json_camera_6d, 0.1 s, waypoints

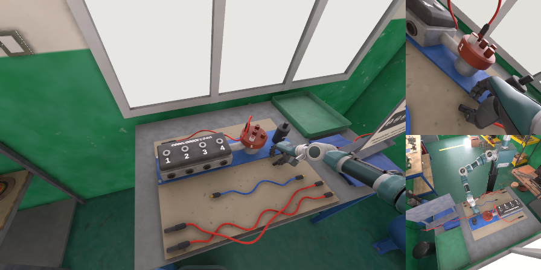R 353 115 765, -5 63 78, -41 -72 56, 30, tips 15 24 124, 23 69 125, 6 69 125, -10 40 66, -22 39 60. Base. Camera 681, 0 -67 -74
{"arm": {"position": [0.353, 0.115, 0.765], "rotation": [-0.910, 0.290, -0.296, -0.411, -0.721, 0.558], "gripper": 0.030, "thumb": [0.015, 0.024, 0.124], "index": [0.023, 0.069, 0.125], "middle": [0.006, 0.069, 0.125], "ring": [-0.010, 0.040, 0.066], "little": [-0.022, 0.039, 0.060]}, "base": [0.000, 0.000, 0.000]}

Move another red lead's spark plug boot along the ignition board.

{"arm": {"position": [0.353, 0.123, 0.772], "rotation": [-0.911, 0.282, -0.300, -0.408, -0.719, 0.562], "gripper": 0.030, "thumb": [0.015, 0.023, 0.124], "index": [0.024, 0.069, 0.125], "middle": [0.006, 0.070, 0.125], "ring": [-0.010, 0.040, 0.066], "little": [-0.021, 0.040, 0.060]}, "base": [0.000, 0.000, 0.000]}
